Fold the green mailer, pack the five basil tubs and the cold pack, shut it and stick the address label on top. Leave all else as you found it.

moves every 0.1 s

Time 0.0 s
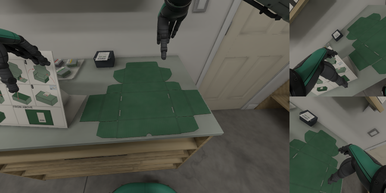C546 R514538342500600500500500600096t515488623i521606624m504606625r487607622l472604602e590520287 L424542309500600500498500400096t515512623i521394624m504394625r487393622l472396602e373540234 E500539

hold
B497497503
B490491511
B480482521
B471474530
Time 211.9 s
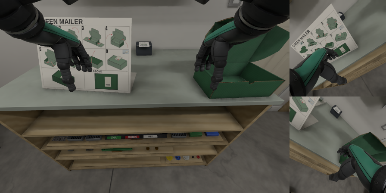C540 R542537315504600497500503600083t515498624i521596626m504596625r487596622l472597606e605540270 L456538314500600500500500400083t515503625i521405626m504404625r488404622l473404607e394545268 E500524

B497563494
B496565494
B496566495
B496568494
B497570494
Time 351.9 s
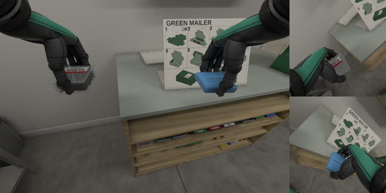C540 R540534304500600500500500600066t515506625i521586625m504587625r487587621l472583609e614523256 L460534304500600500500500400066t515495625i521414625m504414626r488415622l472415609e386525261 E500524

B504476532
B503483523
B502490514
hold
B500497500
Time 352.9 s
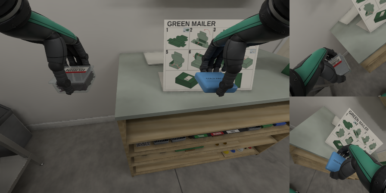C540 R540534304500600500500500600066t515506625i521586625m504587625r487587621l472583609e614523258 L460534304500600500500500400066t515495625i521414625m504414626r488415622l472415609e386525260 E500524

B501472503
B501468503
Li499508500m501505499r499502500 B501464503
B501460503
B501456504
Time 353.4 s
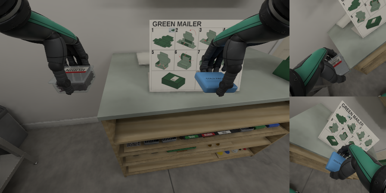C540 R540534304500600500500500600066t515506625i521586625m504587625r487587621l472583609e613523258 L460534304500600500500500400066t515495625i520414625m505414625r487415622l472415609e385525260 E500524

B501452505
B502449505
B502446505
B502444505
B501441505
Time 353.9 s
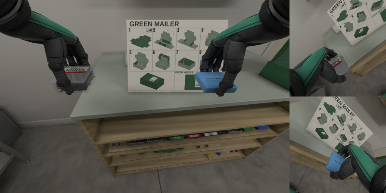C540 R540534304500600500500500600066t515506625i521586625m504587625r487587621l472583609e612523257 L460534304500600500500500400066t515495625i520414625m505414625r487415622l472415609e384525260 E500524

B501438505
B502435506
B502433506
B502431506
B502430507
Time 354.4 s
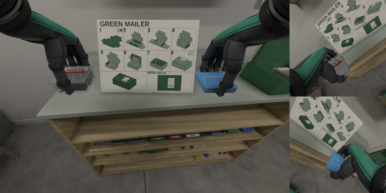C540 R540534304500600500500500600066t515506625i521586625m504587625r487587621l472583609e611523257 L460534304500600500500500400066t515495625i520414625m505414625r487415622l472415609e383525260 E500524

B503428507
B502427507
B502426507
B502426507
B503425506
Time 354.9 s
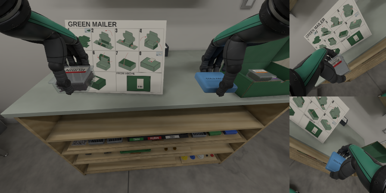C540 R540534304500600500500500600066t515506625i521586625m504587625r487587621l472583609e611523257 L460534304500600500500500400066t515495625i520414625m505414625r487415622l472415609e383525260 E500524

B502425506
B502424507
B502425507
B503425507
B503426507
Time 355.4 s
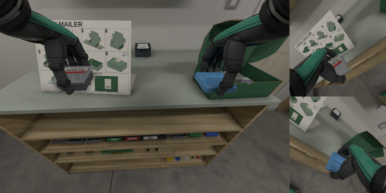C540 R540534304500600500500500600066t515506625i521586625m504587625r487587621l472583609e611523257 L460534304500600500500500400066t515495625i520414625m505414625r487415622l472415609e383525260 E500524

B502427507
L500500500 B502429506
B502430506
B502432506
B502434506
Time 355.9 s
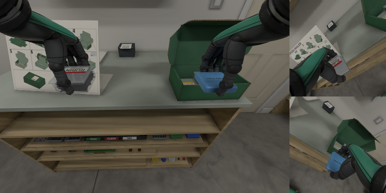C540 R540534304500600500500500600066t515506625i521586625m504587625r487587621l472583609e611523257 L460534304500600500500500400066t515495625i520414625m505414625r487415622l472415609e383525260 E500524

B502436506
B502439506
Lt499486499i501508500m500504499r501502499 B502442506
B502444505
B501447505
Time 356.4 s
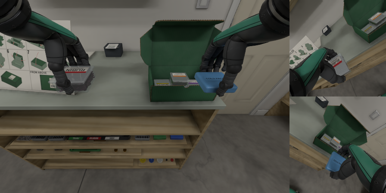C540 R540534304500600500500500600066t515506625i521586625m504587625r487587621l472583609e612523257 L460534304500600500500500400066t515495624i521414625m505414625r488415621l472415609e384525260 E500524

B501450504
Rt499514499i500492500m501497500r500497501 B501454504
B502457504
B501461504
Rr500498500 B501465503
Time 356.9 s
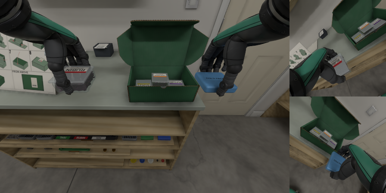C540 R540534304500600500500500600066t515506624i521586625m504587625r487587622l472583609e613523257 L460534304500600500500500400066t515495624i521414625m505414625r488415621l472415609e385525260 E500524

Lt501485500i499507500r500503500 B501469503
B501473503
B500477502
B500481501
B501485501
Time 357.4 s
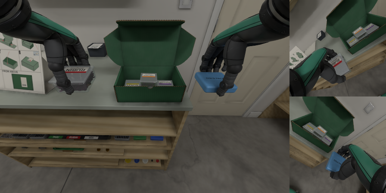C540 R540534304500600500500500600066t515506624i521586625m504587625r487587622l472583609e614523258 L460534304500600500500500400066t516495624i521414625m505414625r488415621l472415609e386525260 E500524

B501490501
B500494501
Rt501514500
hold
hold
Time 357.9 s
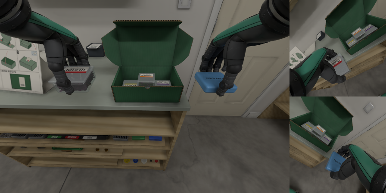C540 R540534304500600500500500600066t515506624i521586625m504587625r487587622l472583609e615523258 L460534304500600500500500400066t516495624i521414625m505414625r488415621l472415609e387525260 E500524

hold
hold
hold
hold
L505502508
L511505519
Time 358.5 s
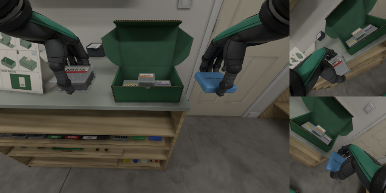C540 R540534304500600500500500600066t515506624i521586625m504587625r487587622l472583609e615523258 L461534305500600500500500400066t516495624i521414625m505414625r488415621l472415609e388525261 E500524

L518510533
L524513544
L528514550
L529514551
L529513551501501500500e532500524
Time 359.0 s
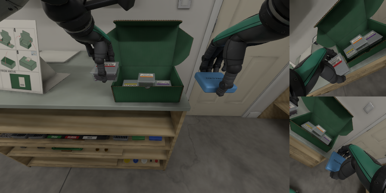C540 R540534304500600500500500600066t515506624i521586625m504587625r487587622l472583609e615523258 L473540328500600499500499400066t516495624i521414625m505414625r488415621l472415609e401527274 E500524

L528512550e532498521
L524514545
L519518538
L511523525
L505526513
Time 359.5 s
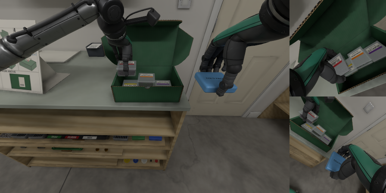C540 R540534304500600500500500600066t515506624i521586625m504587625r487587622l472583609e615523258 L484549349500600499499499400066t516495624i521414625m505414625r488415621l472415609e415528282 E500524

L501526505
L500523502
L499519501
L500515500
L500509500
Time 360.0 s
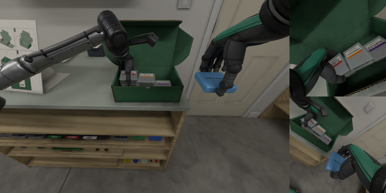C540 R540534304500600500500500600066t515506624i521586625m504587625r487587622l472583609e615523258 L484561351500600500499500400066t516495624i521414625m505414625r488415621l472415609e414534282 E500524

L500505499t499489500i500506500m500503500r500502500
Lt500496500i500502500m500501500r500501500
L500500500t500501500i500499500m500499500r500499500
Lt500501500i500498500m500499500r500498500l500498500
Lt500501500i500498500m500498500r500498500l500497500
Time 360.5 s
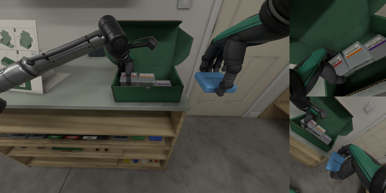C540 R540534304500600500500500600066t515506624i521586625m504587625r487587622l472583609e615523258 L484562351500600500499500400070t516497624i521412625m504413625r488414621l472414609e414535282 E500524

Lt500502500i500497500m500497500r500497500l501500500
Lt500505500i500495500m500494500r500493500l501496499
Lt500505500i500493500m500493500r500491500l500493498
Lm500494500
Ll499494498
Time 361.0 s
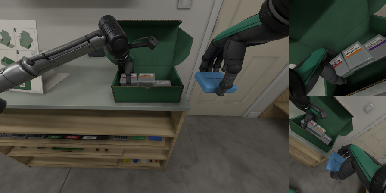C540 R540534304500600500500500600066t515506624i521586625m504587625r487587622l472583609e615523258 L484562351500600500499500400082t515503624i521405626m504405625r488405621l472406608e414535282 E500524

hold
hold
L500493499
L500485499
L499473496e501485500
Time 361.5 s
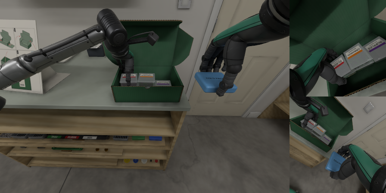C540 R540534304500600500500500600066t515506624i521586625m504587625r487587622l472583609e615523258 L484558351500600500499500400084t515503624i521404625m504404625r488404621l472403606e414534282 E500524

L497466491
L490465481
R499500500 L482472470t500496500i500502500m500503500r500504501l501502501
R497501504 L474479462i500501500m500501500l501503501
R494502511 L471483456t500491501i500503500m500502500r500506500l501505502
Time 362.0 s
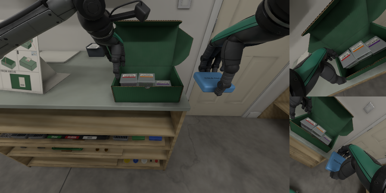C540 R540534305500600500500500600066t515506624i521586625m504587625r487587622l472583609e615523258 L476544337500600501499501400079t516499624i521405625m504406625r488407622l473406607e406528278 E500524

R489506523 L471485453t499496500i500504500m500505500r500504500l500503501e468495476
R483510534 L473485452t499492500i500507500m500508500r500506500l500505502e469494474
R479512542t501514500i500491500m499497500r501498499 L475485451t500491500i500511500m500512500r500505500l500506501e474495475
R477513547 L477485452t500498500i500501500m500501500l500503500e475495474
R477513548 L480487458t500493500i500503500m500501500r500505500l500504500
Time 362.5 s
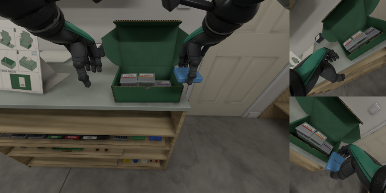C540 R530540325500600499500501600066t516506625i521586625m504587625r488587621l472583609e605524269 L463536312500600501499501400061t515490625i521414626m504414625r488415622l473414609e391526265 E500524

R477512548 L484489466499499500500t500498500i500503500m500504500
R478512548 L490493479t500497500i500504500m500505500r500504500l500503500
R481513546e473501518 L495497491i500504500m500505500
R486518536 L499499498t500495500i500502500m499500500
R492522524 Lt500499500m499501500
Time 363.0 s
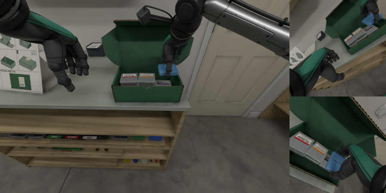C540 R520548347500600499500501600066t516506625i521586625m504587625r488587621l472583609e591526280 L459534304500600500500500400051t515485625i521419626m504419625r488419622l473417609e387525259 E500524

R497524513 Lt500497500i500502500m500501500
R499525505 Lt500502500i500501500m500501500
R500523501 L500500499
R500522501
R500517500
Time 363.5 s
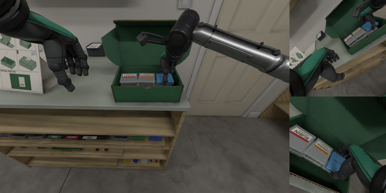C540 R520561350500600500500500600066t516506625i521586625m504587625r488587621l472583609e591532280 L459534304500600500500500400051t515486625i521420626m504420625r488419622l473417609e386525259 E500524

R500513500
R500508500
R500504500t499510500i500493500r500498500
Rt500503500i500498500m500499500r500499500
R500500499t500499500i500501500m500501500r500501500l500501500
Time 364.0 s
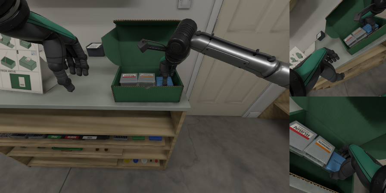C540 R520564350500600500500500600067t516505625i521586625m504587625r488587621l472583609e591534280 L459534304500600500500500400051t515486625i521420626m504420625r488419622l473417609e387525259 E500524

Rt500499500i500502500m500502500r500502500l500502500
Rt500499500i500502500m500503500r500503500l500503500
Rt500498500i500502500m500503500r500503500l500503500
R500499500t500495500i500507500m500506500r500507500l500506500
Rt500494500i500508500m500506500r500507500l500508498
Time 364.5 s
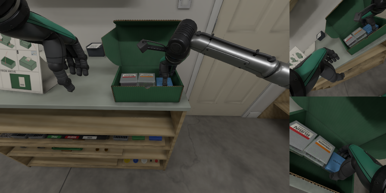C540 R520564350500600500500500600077t516501625i521592625m504593625r488593621l472590609e591534280 L459534304500600500500500400051t515486625i521420626m504420625r488419622l473417609e387525259 E500524

Ri500506500l500507498
Ri500502500l500505498
Rt499500500r500500501
hold
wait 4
R501500499
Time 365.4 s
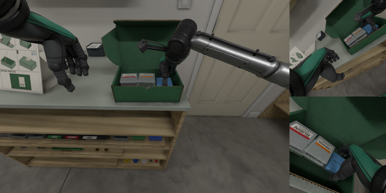C540 R520564350500600500500500600083t515498625i521596625m504596625r488596622l472597606e591534280 L459534304500600500500500400051t515486625i521420626m504420625r488419622l473417609e387525259 E500524

hold
hold
hold
R500494500
R500486500e499491500
R500474497e499486500
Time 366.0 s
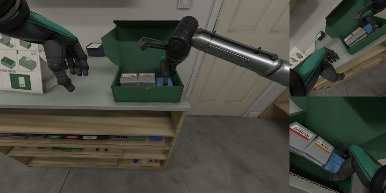C540 R520561350500600500500500600083t515498625i521596625m504596625r488596622l472597606e591533280 L459534304500600500500500400051t515486625i521420626m504420625r488419622l473417609e386525259 E500524

R502466492e500484499
R508464482
R514466471t500502500i500497500m500497500r500498500l500498501
R520473459t500504500i500495500m500495500r500496500l500496502
R524478451t500507500i500492500m500492500r500494500l500494502
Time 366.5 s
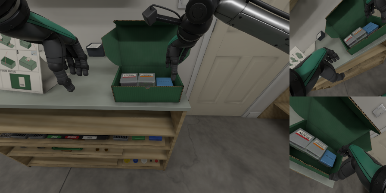C540 R525545338500600501500499600079t515500625i521593625m504593625r488594622l472595607e598526276 L459534304500600500500500400051t515486625i521420626m504420625r488419622l473417609e387525259 E500524

R525482447t500510500m500495500r500490500l500493502e531494474
R524483445t500511500i500493500m500493500r500489500l500495501e529492472
R521484446t500509500i500495500r500496500l500493501
R518485451t500503500i500495500m500495500r500495500
R514488462t500498500i500499500m500499500l500496500
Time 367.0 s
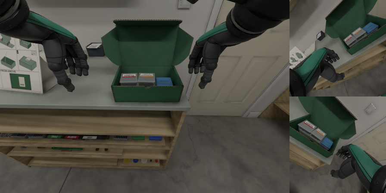C540 R537536311500600501500499600056t515512625i521584625m504584625r488584622l473584609e612524262 L459534304500600500500500400051t515486625i521420626m504420625r488419622l473417609e386525259 E500524

R510492474t500503500i500497500m500499500
R505497487t500501500m500498500
R501499496t500502500m500499500
R500500499t500507499i500495500m500497500
Rt500501500i500499500m501500500
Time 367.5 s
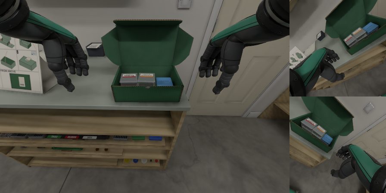C540 R539534304500600500500500600052t515514625i521580625m504582625r488581622l473583609e614523258 L459534304500600500500500400051t515486625i521420626m504420625r488419622l473417609e387525259 E500524

R500499499t500499500m500498500 L500498499
R500492499501500500500m500499500e497501503 L500492498e503501503
R500483498e494499505 L500483498e506499505
R500475498e492494504 L500476498501500500500e508493504
R500474498e491492504 L500474498e509491503
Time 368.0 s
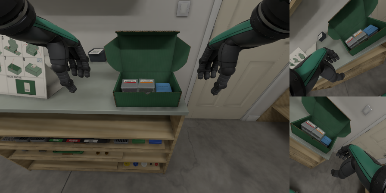C538 R540535307500600501500499600052t515514625i521580625m504580625r488581622l473583609e612529263 L459535307500600501500501400051t515486625i521420626m504420625r488419622l473417609e389531264 E500524

R500474499e490490504 L500474499500500500500e510489503
R500478501e490493504 L500478501e510492503
R500485503e491496502 L500486502499500500500e509495501
R500494503e493501500 L500494503e507499499
R500500501499500500500e496504500 Le504503500
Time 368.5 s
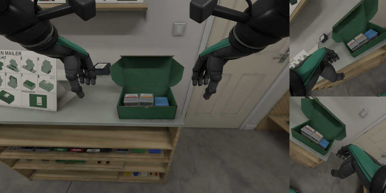C534 R540539314500600501500499600052t515513625i521580625m504580625r488581622l473583609e608541271 L459539314500600500500500400051t515486625i521420626m504420625r488419622l473417609e393542272 E500524

Re497504502
hold
L500499500
Lr500501500l500501500
R504499506501498503500e507499492 L497499506500502496500e494500494
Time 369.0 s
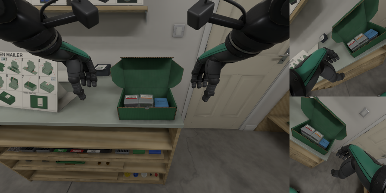C534 R540540314500600500500500600052t515513625i521580625m504580625r488581622l473583609e607542272 L460540315500600500500500400051t515486625i521420626m504420625r488419622l473417609e394543272 E500524

R509500517501496508500t500501500i500499500m500499500r500499500l500499500e517500482 L493500518500504492500t500499500i500501500m500501500e486500485
R517501531502494515500e522506474 L487501533501507485500e482506479
R524501543503491521500e521514472 L483502544502509479500r500501500l500501500e483514478
R528502550503489524500t500504500i500498500l500499500e516518476 L479503551503510476500
R529502552503489524500t500501500i500499500m500499500r500499500 L478503554504511475500t500499500i500501500m500501500
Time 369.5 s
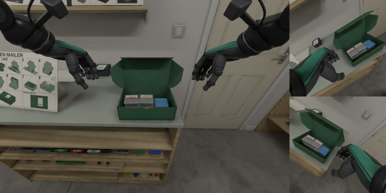C534 R547540332472596501487496599049t515515625i521579625m504579625r488580622l473582609e616546261 L454540332528596500487504401050t515485625i521421626m504421625r488420622l473419609e387548264 E500524

R528502552504490525500 L479504554504511475500t500497500i500502500r500501500
R527503552504490525500 L481505553503510475500t500499500i500501500
R522504551504490525500 L485506551503510475500
R515505549503490525500 L491507549503511475500t500501500
R508505547503491525500 L496506547503511475500
